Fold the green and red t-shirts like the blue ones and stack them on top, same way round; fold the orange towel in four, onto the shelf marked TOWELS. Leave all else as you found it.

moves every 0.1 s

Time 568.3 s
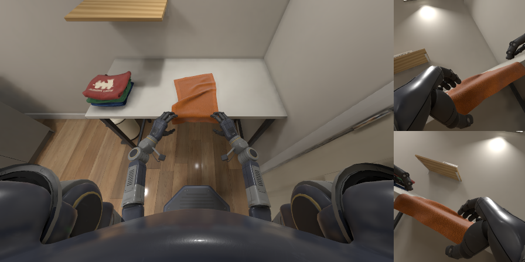C560 R521646346449555566482418555070t515504625i521589625m504589625r487589622l473590609e551628225 L468646346550555567483582445070t515496624i521411625m504411625r487410622l473410609e449629225 E500560

hold
Rt500498500i500502501m500502500r500503500l500504499 L501500500t500501500i500499500m500498500r500499500l500497499
Rt500491500i500509501m500509500r500510500l500508497 L502502500t500509500i500491500m500491500r500491500l500492497
R500500501i500508500l500508497 L503503500
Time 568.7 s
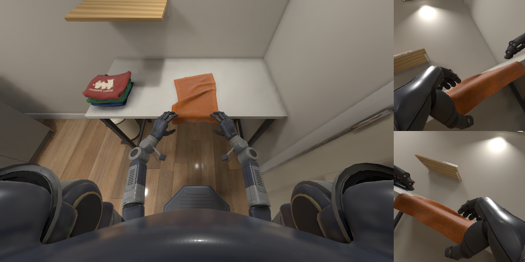C560 R521646346449555566482418555081t515499625i521596626m504595625r487595622l472595607e551628225 L468647346550555567483582445080t515500624i521406626m504406625r487405622l473406607e449629226 E500560

R500501502l500506497 L503503501l499494497
R501501504 L503504504
R501501505 L503504506
R500501506 L503504506
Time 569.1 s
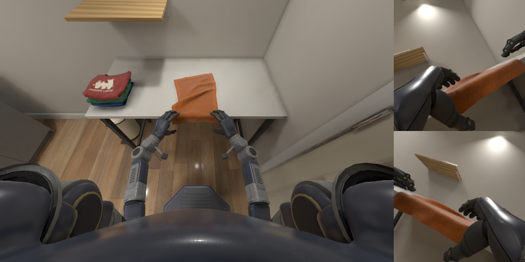C560 R521647349449555566482418555088t515495625i521598625m504598625r487599622l473596607e551629227 L470649349550555567483582445088t515505624i521402626m504402625r487401622l473405607e449629227 E500560

R500501507 L502502507
R500501511 L501502510
R500501514 L501501514
R499501515 L501500515
